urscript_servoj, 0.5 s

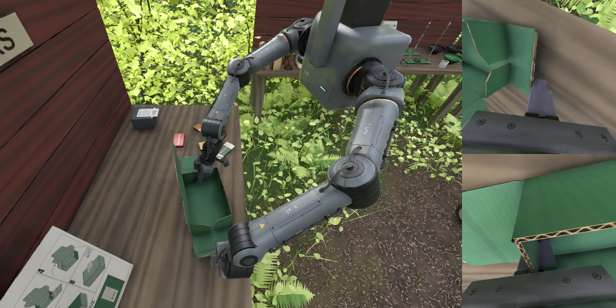R joints 73 -9 -109 47 -55 -20 145, 592 58 19, 35 0 -94, -2 100 -1, 7. L joints 78 50 -109 52 -50 36 100, 575 437 70, 13 -45 -88, 5 89 -45, 0. Torso joints 448. Base. Camera 625 722 855, -19 -67 -72, -97 25 2
servoj([1.2662, -0.1535, -1.8957, 0.8242, -0.9667, -0.3439, 2.5303]) # right
rq_move(237) # right
servoj([1.3583, 0.8779, -1.8995, 0.9065, -0.8728, 0.6327, 1.7394]) # left
rq_move(255) # left
set_torso([0.448])
set_base([0.000, 0.000, 0.0000])

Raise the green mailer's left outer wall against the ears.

servoj([1.2440, -0.1539, -1.9078, 0.8159, -0.9367, -0.3472, 2.5248]) # right
rq_move(255) # right
servoj([1.3095, 0.8494, -1.8995, 0.9344, -0.7990, 0.5922, 1.8021]) # left
rq_move(254) # left
set_base([0.000, 0.000, 0.0003])
